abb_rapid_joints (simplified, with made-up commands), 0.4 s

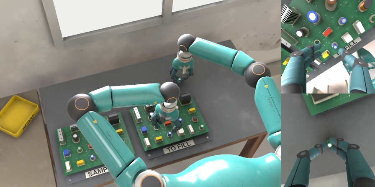R joints 122 34 -89 55 102 -83 -35, 639 -49 30, 0 0 -100, 14 99 0, 4, tips 0 -10 145, 12 11 146, -12 11 146. L joints 124 61 -81 126 -78 83 -37, 391 88 79, 0 0 -100, -62 -79 0, 45, tips 0 37 148, 12 -25 147, -12 -26 147. Torso joints 362. Base. Camera -244 326 1289, 55 -12 -83, -20 -98 1
T_ROB_R: MoveAbsJ [121.6,33.6,-88.5,54.9,102.4,-83.3,-35.4], v10, fine, tool0;
T_ROB_R: g_MoveTo 3.9;
T_ROB_R: Set_thumb [0.0,-10.1,144.6];
T_ROB_R: Set_index [11.5,10.6,145.6];
T_ROB_R: Set_middle [-11.5,11.2,146.0];
T_ROB_L: MoveAbsJ [124.5,61.5,-81.1,125.8,-77.7,82.9,-37.3], v10, fine, tool0;
T_ROB_L: g_MoveTo 45.4;
T_ROB_L: Set_thumb [0.0,37.1,148.3];
T_ROB_L: Set_index [11.5,-25.2,147.0];
T_ROB_L: Set_middle [-11.5,-25.6,146.7];
Set_torso [362.4];
Set_base [0.0,0.0,0.0];

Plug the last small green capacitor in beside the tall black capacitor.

T_ROB_R: MoveAbsJ [125.8,35.8,-86.4,62.6,103.5,-86.9,-28.8], v150, fine, tool0;
T_ROB_R: g_MoveTo 0.0;
T_ROB_R: Set_thumb [0.0,-4.3,142.4];
T_ROB_R: Set_index [11.5,6.8,143.9];
T_ROB_R: Set_middle [-11.5,6.5,144.2];
T_ROB_L: MoveAbsJ [125.1,70.3,-80.6,117.8,-74.5,86.9,-53.5], v300, fine, tool0;
T_ROB_L: g_MoveTo 38.5;
T_ROB_L: Set_thumb [0.0,28.5,146.1];
T_ROB_L: Set_index [11.5,-26.9,146.9];
T_ROB_L: Set_middle [-11.5,-27.5,146.6];
Set_torso [360.8];
Set_base [0.1,0.0,0.0];
